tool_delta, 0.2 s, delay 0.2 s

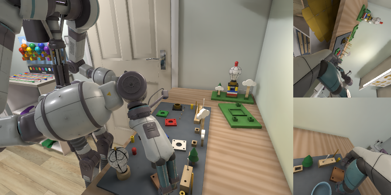R 12 367 303, 1 100 0, 34 0 -94, 63, tips 21 16 153, 30 99 155, 6 99 155. L -97 269 869, 10 -62 -77, -60 -66 45, 119, tips 21 14 152, 30 -130 154, 6 -130 154. Base. Camera 415, -3 40 92, 100 7 0

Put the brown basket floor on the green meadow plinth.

R500500517500500500499t500500500i500501500m500500500 L500500500t500500500 B500500500
